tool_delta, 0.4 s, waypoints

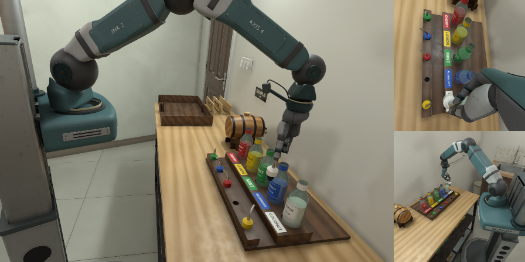R 248 295 554, -33 80 -50, 45 60 66, 0, tips 15 39 125, 17 56 125, 6 45 62. Base. Camera 540, 3 39 92, 100 -8 0

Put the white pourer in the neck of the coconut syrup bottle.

R435509464500455440500t502510497i501490496m500500500 B500500500
